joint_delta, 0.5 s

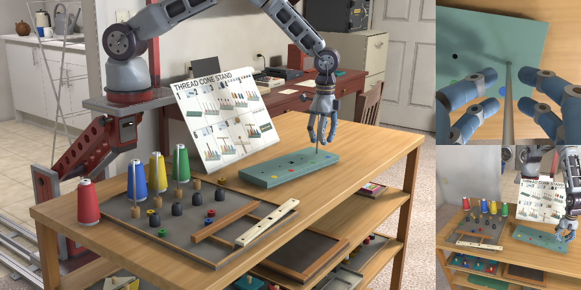R joints -23 58 77 0 46 -66, 826 268 84, 0 0 -100, 0 100 0, 20, tips 18 -18 147, 18 18 147, -18 18 147, -18 -18 147. Torso joints 535. Base. Camera 1521 -1093 564, -61 73 -32, 77 64 0

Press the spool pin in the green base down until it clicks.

R500516496501489499500t500500500i500500500m500500500r500499500 B500500500
